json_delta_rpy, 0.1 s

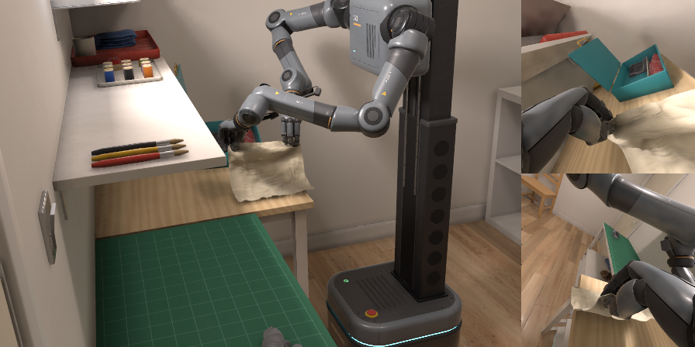R 381 4 930, 6 11 -99, 42 90 12, 0, tips 14 46 120, 24 55 124, 6 57 124, -13 51 121. L 593 2 939, 9 -24 -97, -36 90 -26, 0, tips 16 -47 121, 24 -56 124, 6 -54 124, -13 -51 121. Base. Camera 957 1779 1581, -23 -90 -38, -96 27 -6

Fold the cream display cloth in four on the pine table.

{"right": {"position": {"x": -0.6, "y": -6.8, "z": -3.2}, "rotation": {"roll": 0.1, "pitch": 0.1, "yaw": -0.2}}, "left": {"position": {"x": 0.3, "y": -7.0, "z": -3.4}}}
